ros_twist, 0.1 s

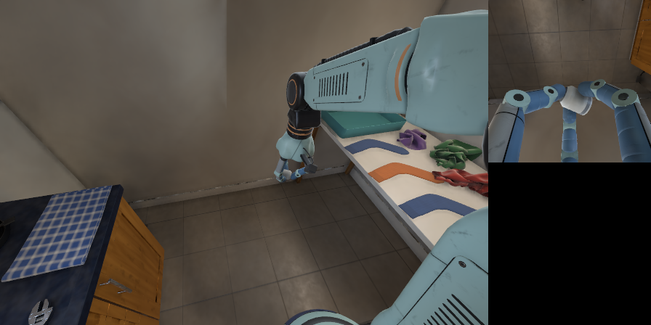R 390 -1 1141, -1 1 -100, 51 86 0, 21, tips 0 -15 145, 18 10 146, -18 10 146. Base. Head -11 45. Camera 50 195 1561, 69 -13 -71, -18 -98 0

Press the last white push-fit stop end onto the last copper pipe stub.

twist: {linear: {x: 0.000, y: 0.000, z: 0.000}, angular: {x: 0.00, y: 0.00, z: 0.00}}
gripper: {position: 0.006}
thumb: {thumb_x: 0.000, thumb_y: 0.000, thumb_z: 0.000}
index: {index_x: 0.000, index_y: 0.000, index_z: 0.000}
middle: {middle_x: 0.000, middle_y: 0.000, middle_z: 0.000}
cmd_vel: {linear: {x: -0.039, y: -0.133}, angular: {z: -0.30}}
head: {pan: 0.00, tilt: 0.00}
